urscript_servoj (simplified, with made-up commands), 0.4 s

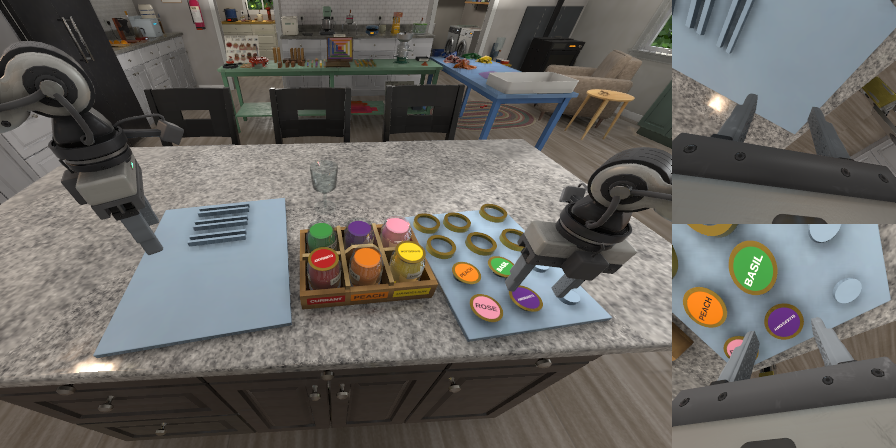R joints 96 61 -103 107 -90 81 -134, 425 -282 61, 0 0 -100, -1 -100 0, 64. L joints 115 77 -105 117 -81 96 -10, 363 342 154, 0 0 -100, -76 -65 0, 62. Torso joints 355. Base. Head 9 42. Camera 123 13 426, 74 12 -67, 16 -99 0
right: servoj([1.6736, 1.0611, -1.8025, 1.8679, -1.5650, 1.4195, -2.3321])
right: rq_move(106)
left: servoj([2.0027, 1.3485, -1.8336, 2.0392, -1.4134, 1.6688, -0.1767])
left: rq_move(110)
set_torso([0.355])
set_base([0.000, 0.000, 0.0000])
set_head([0.1556, 0.7300])

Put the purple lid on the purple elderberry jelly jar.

right: servoj([1.6147, 1.0476, -1.8214, 1.8486, -1.6084, 1.3599, -2.3301])
set_base([0.000, 0.000, -0.0001])
set_head([0.1577, 0.7300])
